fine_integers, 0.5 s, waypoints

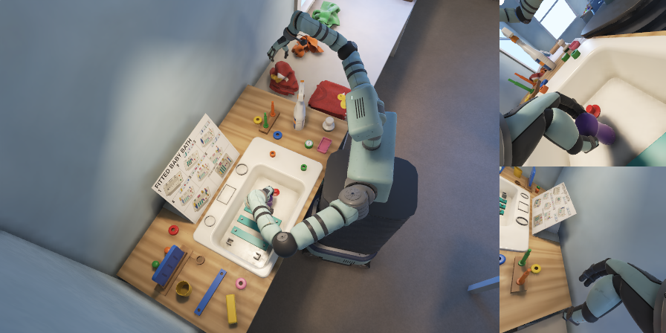R 498 -423 393, 0 0 -100, 91 42 0, 50, tips 12 8 105, 18 71 106, 3 71 105. L 430 159 70, -1 0 -100, 22 98 0, 33, tips 11 -17 104, 18 -63 105, 3 -62 105. Base. Camera 252 767 1597, 18 -44 -88, -97 -24 -8
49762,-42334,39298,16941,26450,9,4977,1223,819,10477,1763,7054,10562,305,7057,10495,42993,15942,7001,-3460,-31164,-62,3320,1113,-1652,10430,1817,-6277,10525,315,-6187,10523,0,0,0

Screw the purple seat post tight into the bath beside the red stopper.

49695,-42399,39302,16929,26447,29,5071,1220,832,10478,1759,7139,10556,309,7066,10494,42784,15798,7167,-18639,-25255,51,1869,1600,-3834,9833,1752,-4845,10172,358,-5394,10285,-15,17,6
